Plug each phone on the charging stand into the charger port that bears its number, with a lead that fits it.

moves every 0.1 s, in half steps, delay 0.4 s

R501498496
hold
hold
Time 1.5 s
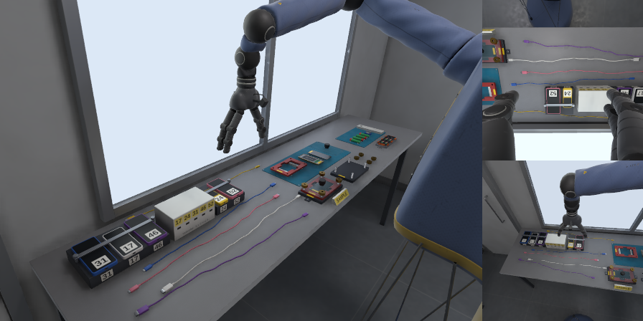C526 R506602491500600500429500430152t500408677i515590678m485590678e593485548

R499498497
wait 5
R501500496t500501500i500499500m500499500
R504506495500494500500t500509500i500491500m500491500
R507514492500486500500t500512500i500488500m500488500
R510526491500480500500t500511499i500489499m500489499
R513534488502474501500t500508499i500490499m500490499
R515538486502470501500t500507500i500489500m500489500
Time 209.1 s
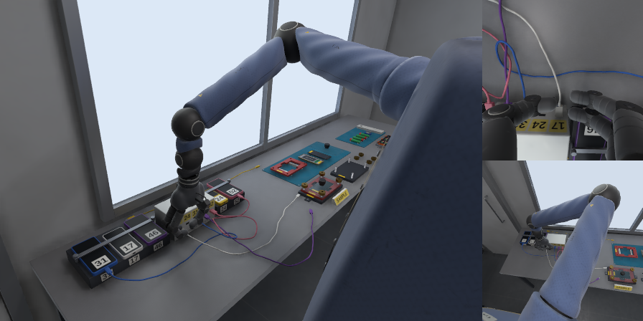C526 R464662446495600503433499425019t500479658i515520660m485520660e540524504

R509482503501504498500
R519466511501508498500t500502500i500499500m500499500
R536458525500516500500t500501500i500498500m500498500
R554460540500524500500i500499500m500499500e568476528
R567472551500530500500t500503499i500498499m500498499e580484532
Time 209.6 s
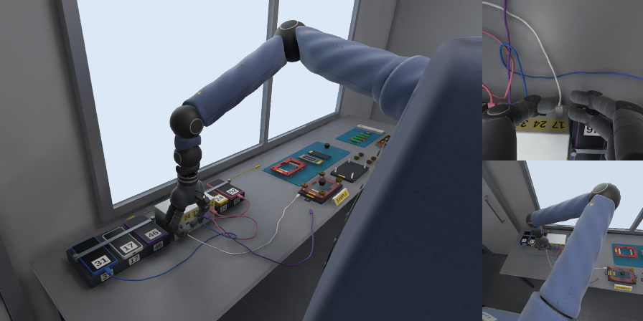C526 R465661447497600503433500426019t500479658i515520660m485520660e541523504

R572488555500534500500t500501500i500499500m500499500e585500534
R576498556501536498500t500502499i500498499m500498499e588506533
R576498556501536498500t500499501i500500501m500500501e591508530
R576496556500534500500e596510528
R577496559501534498500e596506523
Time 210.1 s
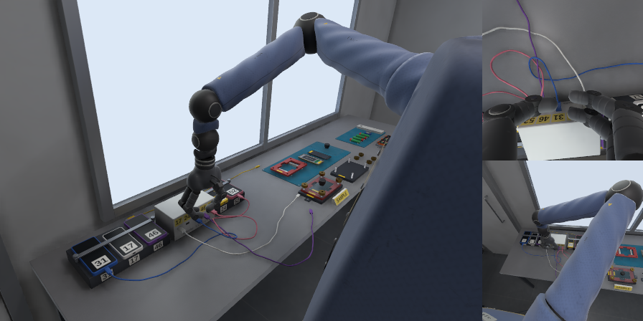C526 R480653459497600504417499444015t500481658i515519659m485519659e560518512

R577498557501534498500e593506518
R576498556503536499500
R575496558503536499500
R577498559501534498500
R577498557500534500500e602512504
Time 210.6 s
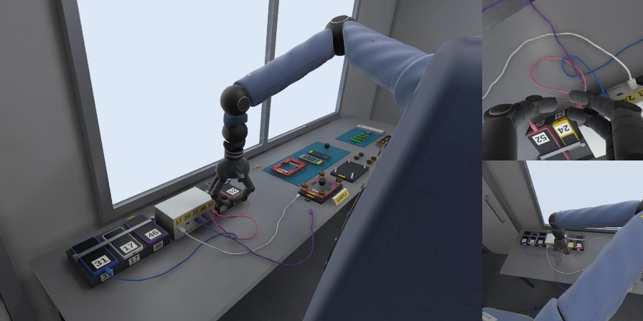C526 R502653475498600504403499475015t500481659i515519660m485519660e587519519

R577498557500534500500e600508499
R575496558501534498500e599510497
R575498558501536498500e596518493
R576496556503536499500e593520490
R577496557503534499500e594518486
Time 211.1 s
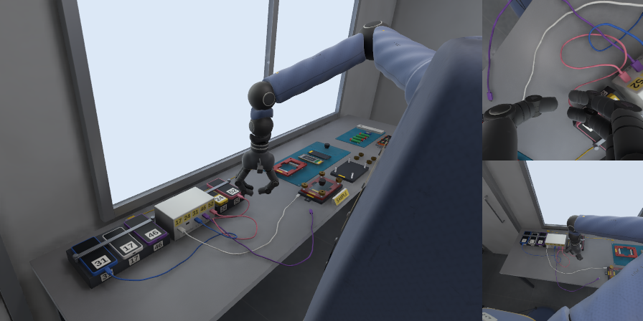C526 R523653492500600504400499509015t500481659i515519660m485519660e615522521

R577496557501534498500e591520483
R577498559501536498500e590522481
R573500558500534500500e582522478
R571504552501532498500e573522479
R561524545503528499500e550526484
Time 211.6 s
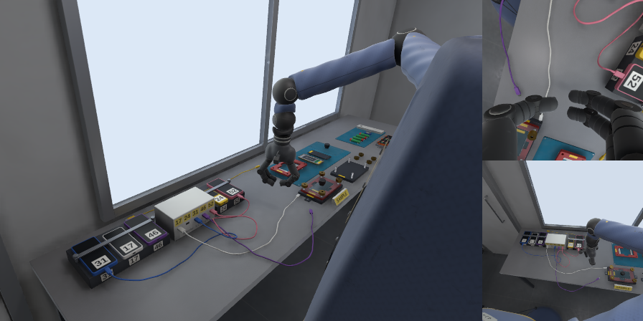C526 R545653509502600504409500542015t500481659i515519660m485519660e642527517

R546548533503522499500e533526490
R533564522503514499500e511526498
R519568513503508499500
R509554505500504500500
R504534499e502530501
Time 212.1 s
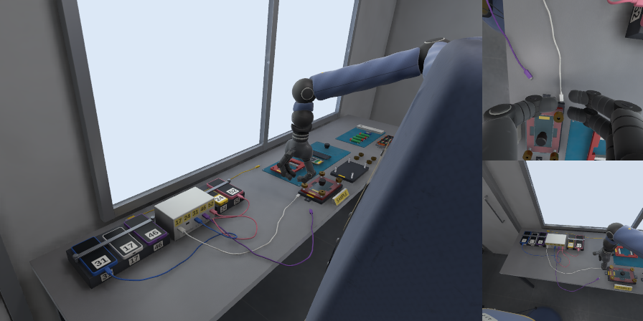C526 R562659523503600503425500566015t500481659i515519660m485519660e659533512

R501514496e507524498
hold
hold
hold
hold
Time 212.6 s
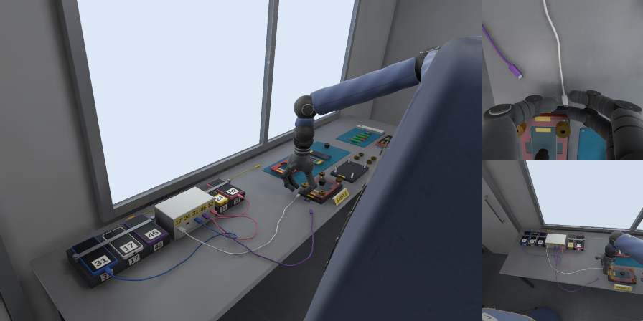C526 R565673525504600503428501569015t500481659i515519660m485519660e658539513

hold
R501504498502496501500
R500510500502488501500
R498512499500484500500
R498514499500484500500e499514502
R500516500502484501500
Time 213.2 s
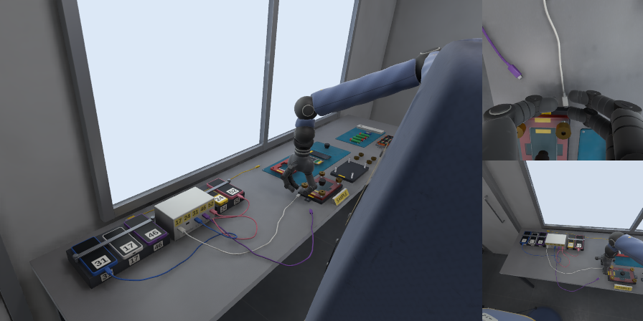C526 R565673525503600503427500569015t500481659i515519660m485519660e658539513

R503516499502484501500
R501518498502490501500
R499516497e499516502
R499510497500498500500
hold
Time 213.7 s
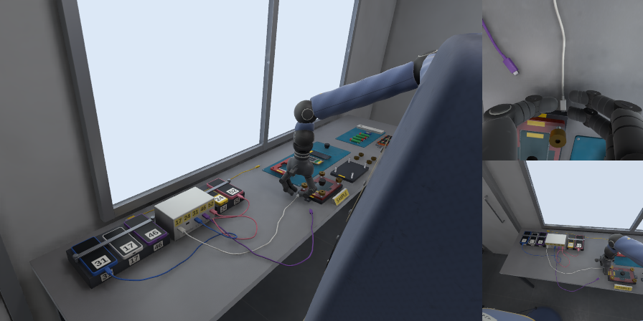C526 R565678526503600504418500557015t500481659i515519660m485519660e658542513

R501498496
Rt500499500
hold
R503498497
hold
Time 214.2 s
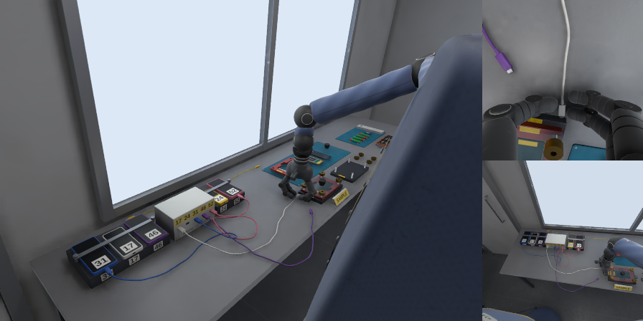C526 R565681526502600505416499554015t500481659i515518660m485519660e657544513

R503500497
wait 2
Rt500505500i500496501m500495500
hold
Ri500496501m500495500
Rt500503501i500496501m500495500
Rt500498501i500496501m500499500
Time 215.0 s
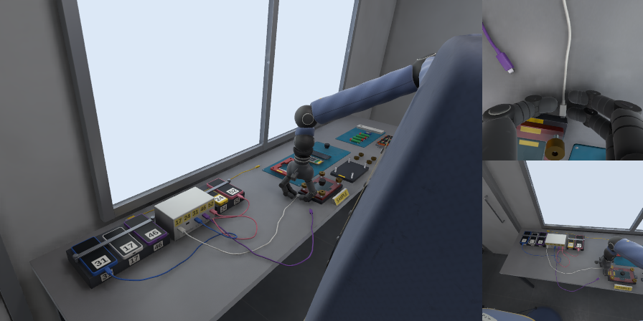C526 R565681526502600505416499554016t500480658i515518660m485519660e658544513

Rt500498500i500496500
Ri500495500
Rt500501500i500501500m500498499
Rt500503499i500500499m500497499
Rt500504499
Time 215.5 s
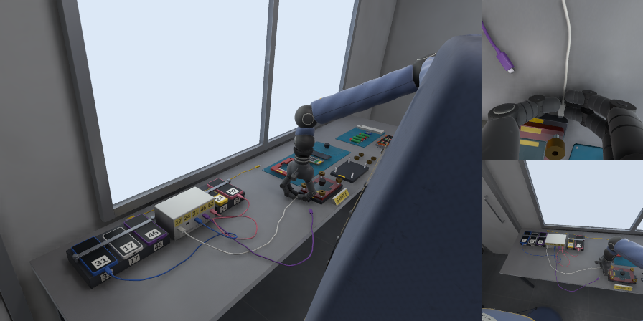C526 R565681526502600505416499554005t500485659i515511660m485513661e658544513

Ri500499500m500497499
hold
R499494497
R498490495m500496498
R496482492
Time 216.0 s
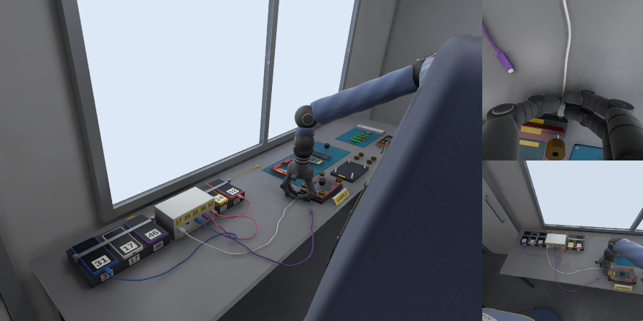C526 R565681526502600505416499554004t500485658i515510659m485513660e658544513

R498476493
R498472495
R499472497
R499478497
R499488497
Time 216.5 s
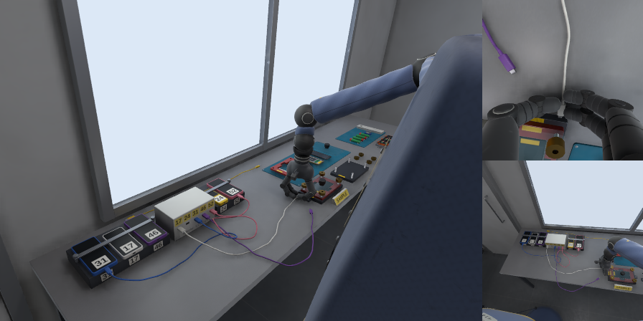C526 R565679525502600505416499554003t500485658i515510659m485512660e658543513

hold
R501496498t500503498i500498499
hold
hold
hold
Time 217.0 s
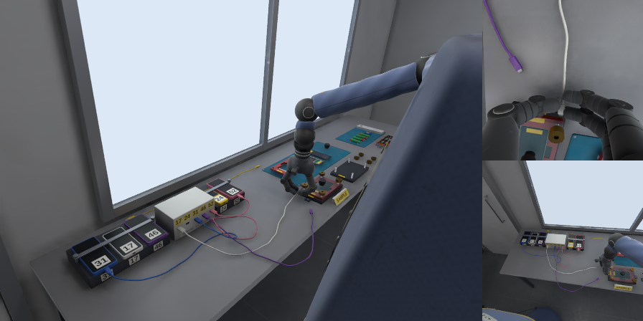C526 R565674525502600505416499554003t500485658i515509659m485512660e659542512

R498478495t500504498m500495498
R493458491500498500500t500505498i500498499
R489434483500496500500m500494498
R483418477500494500500t500505497i500497499e501476498
R469418462501488498500t500505497
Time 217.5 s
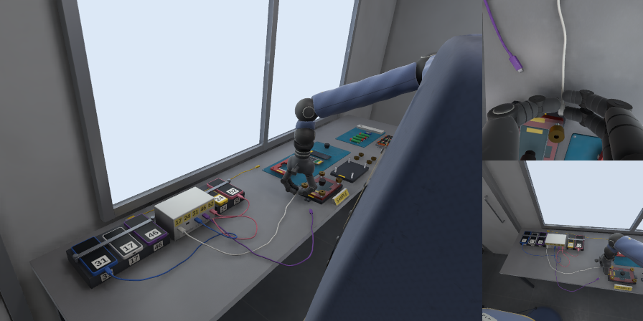C526 R565674525502600505416499554002t500486658i515508659m485512660e660542512

R455430446501484498500
R442456431501480498500t500506497
R434478422501476496500e421482525
R431492419501474496500e412482526
R431496419501474498500e414486523
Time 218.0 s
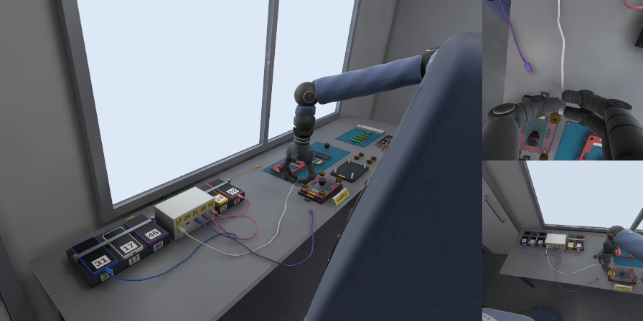C526 R559655518502600506412499547002t500486659i515508659m485512661e658536513

R432498417498474499500e409484519
R432496417500474500500e395466514
R432496417501474498500e388464511
R432498417501474498500e389480508
R432498417500476500500e395494503
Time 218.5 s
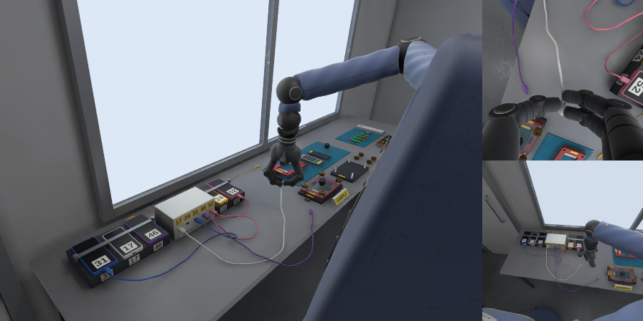C526 R541651497502600508403500526001t500486659i515508659m485513661e632530520

R433498419500476500500e393494496
R434498417500474500500e391494491
R432496417500474500500e392498487
R432496417502474501500e391498483
R432498417502474501500e390500476
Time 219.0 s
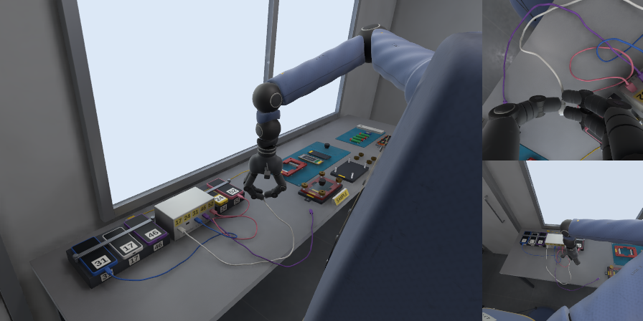C526 R522651475502600509400502501001t500486659i515508659m485513661e598523521

R434498417500476500500e395502472
R434498417500476500500e396502465
R430496420502474501500e399502462
R427496425502474501500e400496454
R420498432502474501500e399466443
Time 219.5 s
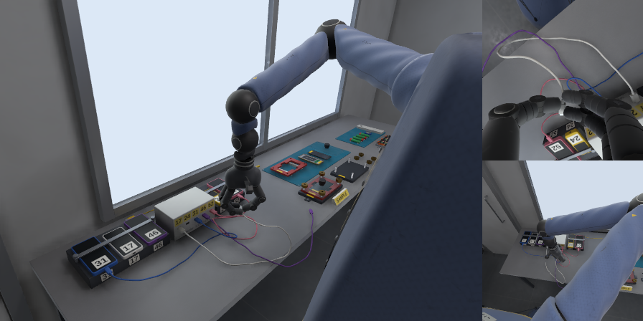C526 R503651453500599511403503476001t500486659i515508659m485513661e564522514

R414498438502474501500e405462439
R410496447502474501500e424486450
R408496455501474503500e437500457
R407496457501474503500e438504455
R407498457501474503500e438506453
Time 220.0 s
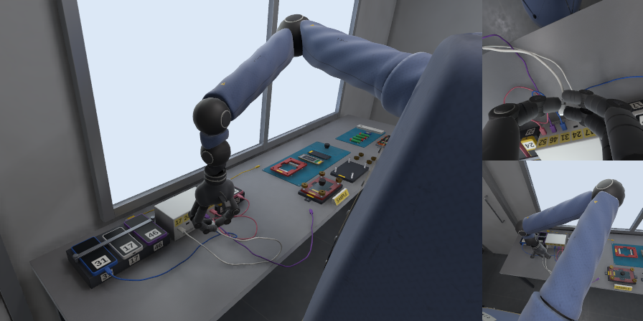C526 R481651433497599513412504453001t500486659i515508659m485513661e533516498

R407504457502476501500e443510457
R412512461502476501500e446516455
R429534467501480503500e452534462
R449558476501486503500
R463568491501492503500e477572492
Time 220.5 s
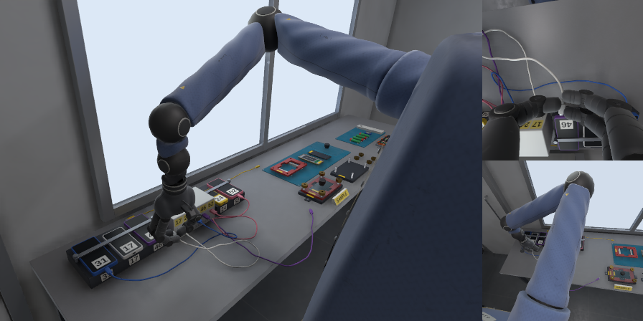C526 R455651421494599513426505433001t500486659i515508659m485513661e514516484

R470564502501496503500
R475542510
R478518514501498503500
R488504509
R497498501499500502500
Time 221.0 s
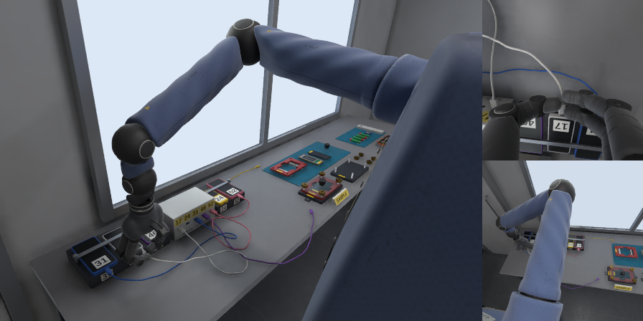C526 R438664415492599513436505423001t500486659i515508659m485513661e504529476

R501498498
hold
hold
R503496499499502502500
R504496499496502505500
